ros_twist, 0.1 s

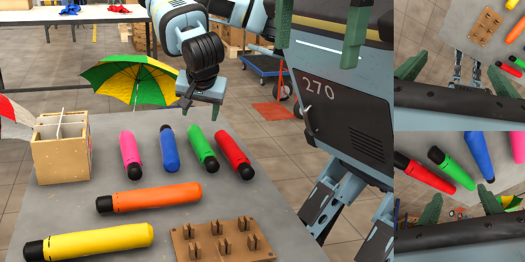R 322 -232 177, -24 -45 -86, 76 -64 12, 64. L 393 180 430, 0 0 -100, 0 -100 0, 110. Base. Camera 784 550 548, -46 -78 -42, -87 50 1

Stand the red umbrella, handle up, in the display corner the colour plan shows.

right_twist: {linear: {x: -0.170, y: 0.105, z: -0.111}, angular: {x: -0.15, y: 0.27, z: 0.63}}
right_gripper: {position: 0.064}
left_twist: {linear: {x: 0.000, y: 0.000, z: 0.000}, angular: {x: 0.00, y: 0.00, z: 0.00}}
left_gripper: {position: 0.110}
cmd_vel: {linear: {x: 0.000, y: 0.000}, angular: {z: 0.00}}
